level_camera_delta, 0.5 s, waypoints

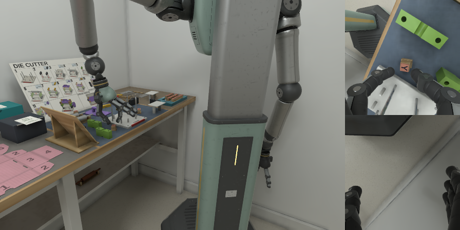R 544 773 1082, 5 100 1, -22 0 98, 126, tips 0 -75 145, 23 74 147, 0 74 147, -23 74 147. L -252 339 865, 24 97 -3, -97 24 7, 24, tips 0 22 145, 23 -103 129, 0 -20 147, -23 -102 129. Base. Camera 1207, 1 34 94, 100 -2 0

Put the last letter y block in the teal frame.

R500500500500500500500t500500500i500500500m500500500r500500500 L501518499500501500501t500500500i500500500m500500500r500501501 B500500500
